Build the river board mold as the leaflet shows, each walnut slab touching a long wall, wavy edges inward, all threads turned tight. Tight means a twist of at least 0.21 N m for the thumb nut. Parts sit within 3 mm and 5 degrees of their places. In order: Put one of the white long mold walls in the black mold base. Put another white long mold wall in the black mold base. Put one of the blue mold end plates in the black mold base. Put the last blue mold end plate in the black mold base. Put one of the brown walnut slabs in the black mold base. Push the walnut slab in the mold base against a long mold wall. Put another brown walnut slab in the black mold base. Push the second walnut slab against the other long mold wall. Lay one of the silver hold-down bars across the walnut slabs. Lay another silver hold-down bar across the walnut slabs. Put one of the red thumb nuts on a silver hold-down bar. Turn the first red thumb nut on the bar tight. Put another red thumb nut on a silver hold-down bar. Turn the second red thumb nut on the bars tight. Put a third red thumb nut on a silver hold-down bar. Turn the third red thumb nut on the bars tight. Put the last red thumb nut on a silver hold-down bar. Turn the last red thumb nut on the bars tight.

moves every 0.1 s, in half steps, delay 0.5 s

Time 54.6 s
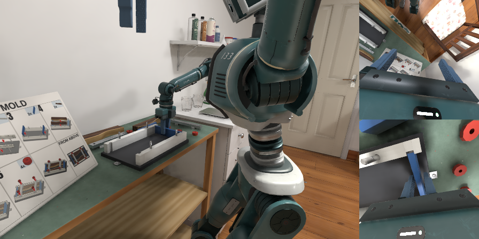C516 R490593524500600500556500583024e549515563 L478489371500600499494499400110e532454322

R444440520500400500503
R444466520500400500500
R444494520500402500500e455498490
R450538518500412500500e463502491
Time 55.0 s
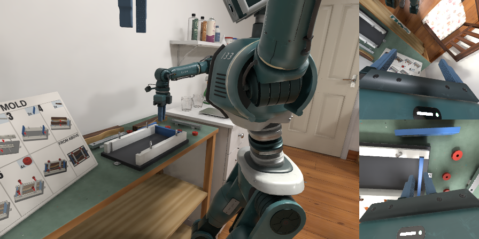C516 R484576526499600501523499597024e548514563 L479489371500600499494499400110e532454322

R460576515500428500500
R476598509500456500500
R493602504502482501500
R500584500
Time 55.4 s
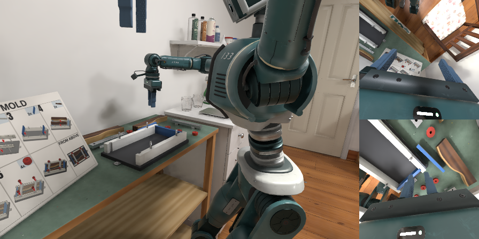C516 R472563530500600500449500586027e539513562 L479489371500600499494499400110e532454322

R501554498499500502500
R502526501
R502508501
hold
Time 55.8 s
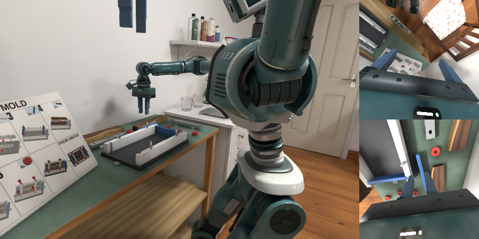C516 R462579533501600500412501548027e531517559 L478489371500600499494499400110e532454322

hold
hold
R504504514500502500500
R511512526
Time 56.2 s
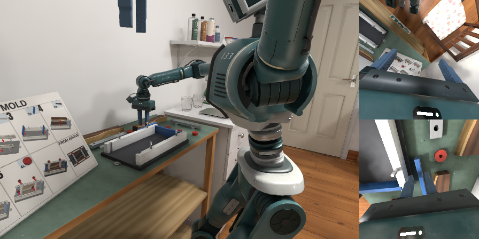C516 R463589533500600500412500548027e531519559 L478489371500600499494499400110e532454322

R510526522500502500500
R507538512
R503540505
R501534502
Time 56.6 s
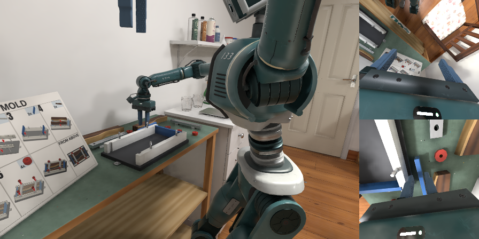C516 R463589534500600500412500548027e531519559 L478489371500600499494499400110e532454322

R500520500
hold
hold
hold
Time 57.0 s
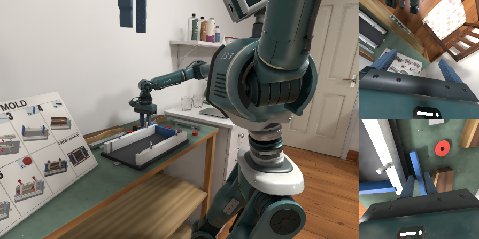C516 R465596538500600500413500549027e533520560 L478489371500600499494499400110e532454322

R500498500500500500473
hold
R498500499
hold
hold
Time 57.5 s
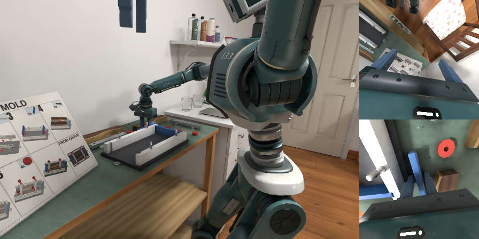C516 R465599538500600500413500549027e532522559 L479489371500600499494499400110e532454322

hold
hold
hold
R500482500
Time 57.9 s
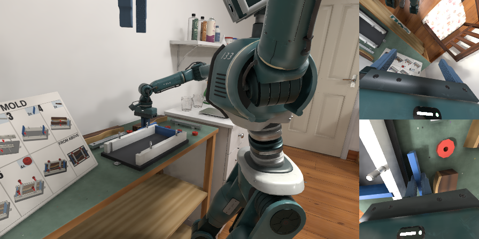C516 R464599538500600500413500549011e532522559 L479489371500600499494499400110e532454322

R498460499
R491434489500494500500
R481416473500484500500
R460424446500468500500
R441442419500454500500e425492471
R435454407501446498500e414488461
R436458401500444500500e412494452
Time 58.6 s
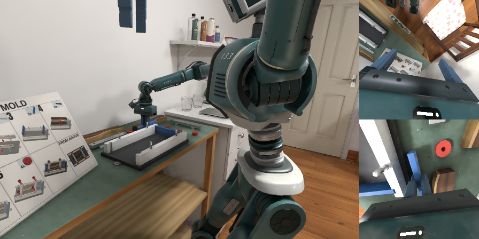C516 R464593537500600500412500548011e533520560 L478489371500600499494499400110e532454322

R447462394499442502500e418494448
R461466390499440502500
R481474383500438500500
R500480379500436500500
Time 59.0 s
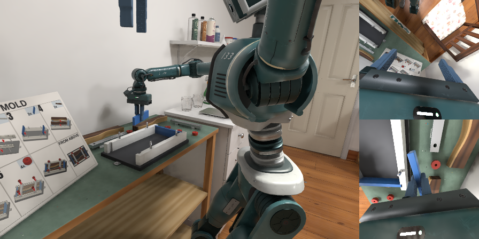C516 R454578523500600500403500522011e519517554 L478489372500600499494499400110e532454322

R521488379499438502500
R538496382500440500500
R545504388500444500500
R545516395500448500500
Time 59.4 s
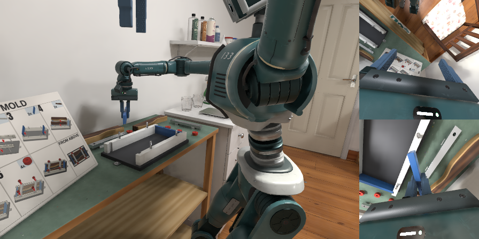C516 R444570500500600500403500477011e503516542 L478489371500600499494499400110e532454322

R535542421498462499500
R522564450498476499500
R509562478
R502546494500498500500
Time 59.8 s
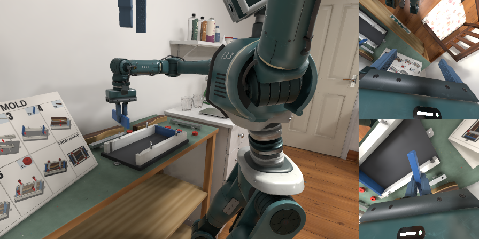C516 R449568476500600500421500439011e496516534 L479489371500600499494499400110e532454322

R500524500
hold
hold
hold
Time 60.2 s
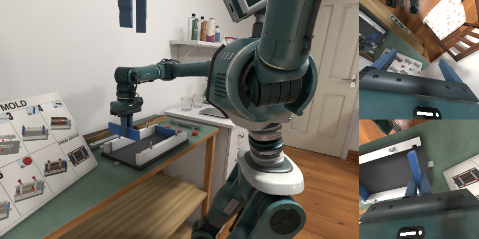C516 R457579458500600500443500418011e490522524 L478489371500600499494499400110e532454322

hold
hold
hold
R500506500499498502500
R502514499
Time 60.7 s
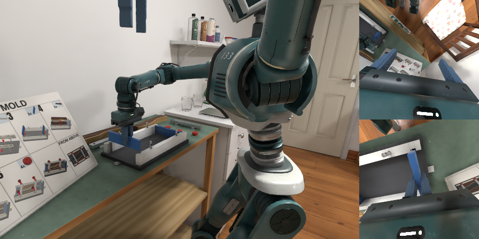C516 R457583458500600500443500418011e490524524 L478489371500600499494499400110e532454322

R502518499499498502500
R501514498
R500508500
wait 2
R504504501
R505504504
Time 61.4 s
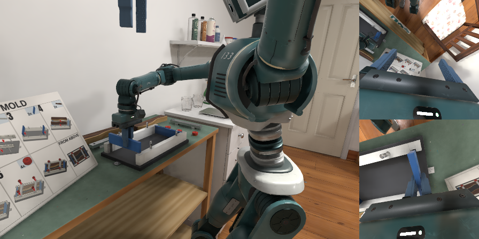C516 R457586457499600500444499417011e491525524 L478489371500600499494499400110e532454322

hold
hold
R500500500
R498500499
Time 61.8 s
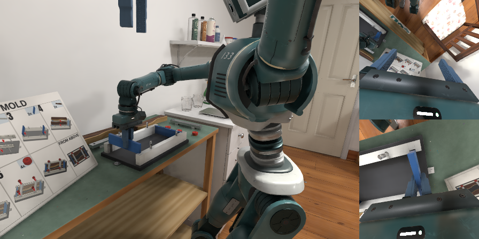C516 R457586457497600500444499417011e491525524 L479489371500600499494499400110e532454322

R494500498
R493500496
hold
hold
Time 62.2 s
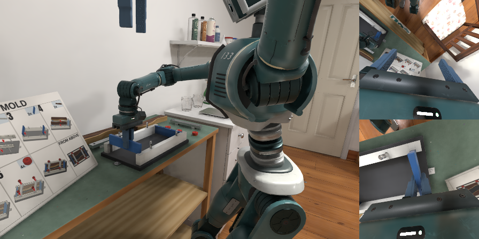C516 R457587458499600499444499417011e491525524 L478489371500600499494499400110e532454322

R501498498
R502498499
hold
R502500501
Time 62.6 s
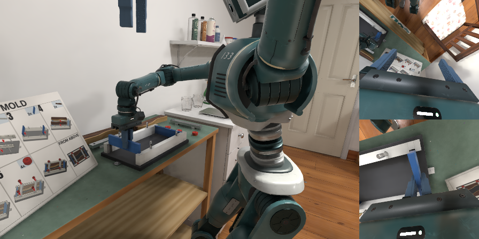C516 R456587457499600500444500417011e490525523 L479489372500600499494499400110e532454322

hold
R500500500
hold
hold
R500510500
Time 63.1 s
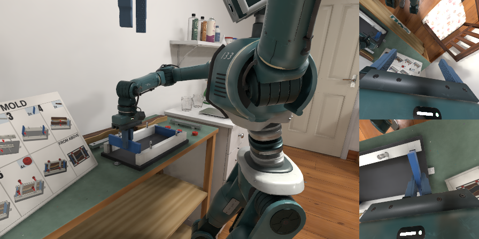C516 R457587457499600500444499417011e491525524 L479489371500600499494499400110e532454322

R500524500
R501532498
R501534498
R498528499
R498520499
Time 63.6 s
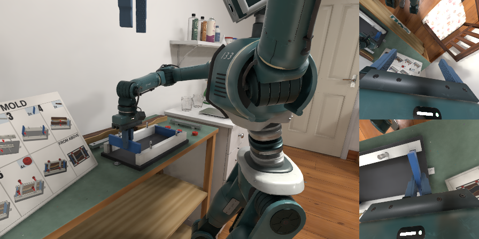C516 R457587457499600500444499417011e491525524 L478489371500600499494499400110e532454322

R500510500
hold
hold
R500500500
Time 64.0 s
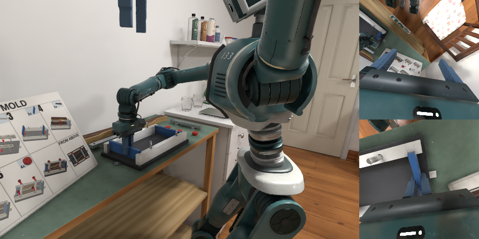C516 R457595457499600500444499417011e491529523 L479489371500600499494499400110e532454322

hold
hold
hold
R500500500500500500513
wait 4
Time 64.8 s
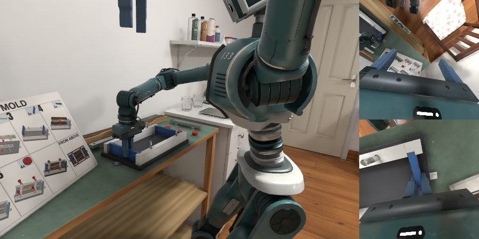C516 R457595457499600500444499417011e491529523 L479489371500600499494499400110e532454322

hold
R500484500
R498466499
R493440510500508500500
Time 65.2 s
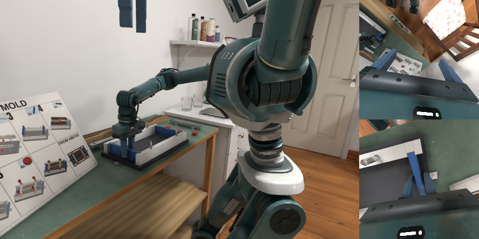C516 R457595457499600500444499417024e491530523 L479489371500600499494499400110e532454322

R485422527500518500506
R468428555500536500500
R451446583501556498506
R445462598501566498500
R442474601500568500504
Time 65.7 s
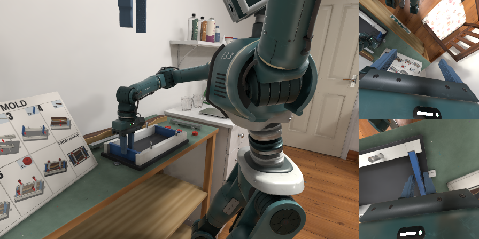C516 R456588458499600500442499419024e491526524 L478489371500600499494499400110e532454322

R442490601500568500500
R441506603500568500504
R441524603500568500500
R442536601500568500504
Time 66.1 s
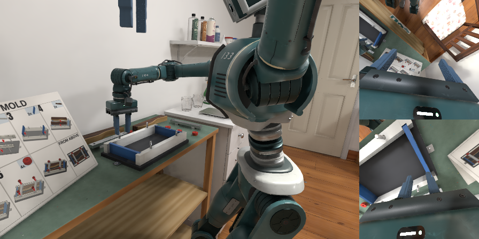C516 R447575474499600500416499446035e495520532 L478489371500600499494499400110e532454322

R443546596502564501500
R447552590502562501503
R451554583502556501500
R457550572502548501500
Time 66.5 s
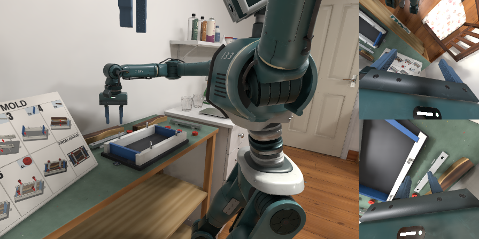C516 R435575494500600499401500489043e497519535 L479489371500600499494499400110e532454322

R468538551501536502500
R478526531501522502500
R489514515502510501500
hold
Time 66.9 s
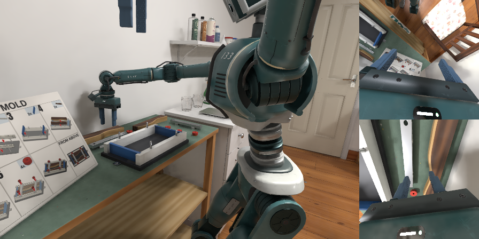C516 R423585515501600500407501538050e496522533 L479489371500600499494499400110e532454322

hold
hold
hold
R500514506
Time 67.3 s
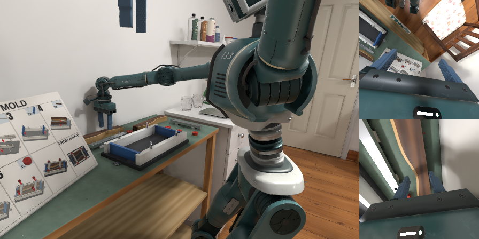C516 R417592526500600500419500559050e491526523 L478489371500600499494499400110e532454322

R500528513500502500500
R501534509
R499534502
R500522500
hold
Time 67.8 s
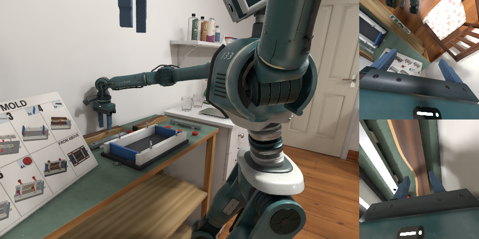C516 R417593526500600500419500559050e490526523 L479489371500600499494499400110e532454322

hold
R500500500
hold
hold
